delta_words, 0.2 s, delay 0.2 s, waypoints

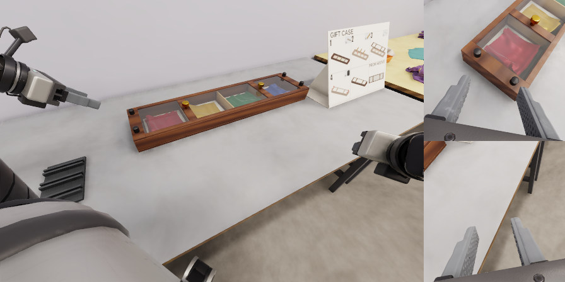R 354 277 245, 37 66 65, 87 0 -50, 42. L -327 232 386, 41 72 56, 81 0 -59, 60. Base. Head 30 45. Camera 418, 0 71 71, 100 0 0

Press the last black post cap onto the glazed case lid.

done
